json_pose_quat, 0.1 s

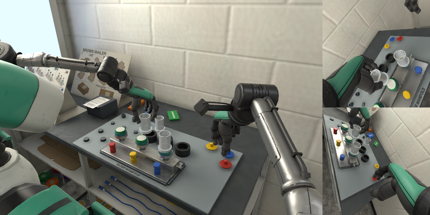R 493 -259 185, 1 0 -100, 75 66 0, 34, tips 15 22 124, 24 71 126, 6 72 125, -10 40 66, -22 39 60. L 520 36 165, 1 0 -100, -88 47 -1, 34, tips 15 -21 125, 21 -70 125, 4 -70 126, -12 -64 122, -28 -66 109. Base. Camera -6 -434 564, 71 54 -45, 59 -80 -2
{"right": {"position": [0.493, -0.259, 0.185], "rotation": [0.003, 0.410, 0.912, 0.000], "gripper": 0.034, "thumb": [0.015, 0.022, 0.124], "index": [0.024, 0.071, 0.126], "middle": [0.006, 0.072, 0.125], "ring": [-0.010, 0.040, 0.066], "little": [-0.022, 0.039, 0.060]}, "left": {"position": [0.520, 0.036, 0.165], "rotation": [0.005, -0.516, 0.857, -0.003], "gripper": 0.034, "thumb": [0.015, -0.021, 0.125], "index": [0.021, -0.070, 0.125], "middle": [0.004, -0.070, 0.126], "ring": [-0.012, -0.064, 0.122], "little": [-0.028, -0.066, 0.109]}, "base": [0.000, 0.000, 0.000]}

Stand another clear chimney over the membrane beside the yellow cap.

{"right": {"position": [0.493, -0.259, 0.186], "thumb": [0.015, 0.023, 0.124], "index": [0.024, 0.071, 0.125], "middle": [0.006, 0.071, 0.125], "little": [-0.021, 0.039, 0.060]}, "left": {"position": [0.496, 0.039, 0.163], "rotation": [0.004, -0.516, 0.857, 0.002], "gripper": 0.019, "thumb": [0.015, -0.033, 0.123], "index": [0.021, -0.064, 0.124], "middle": [0.004, -0.065, 0.124]}}
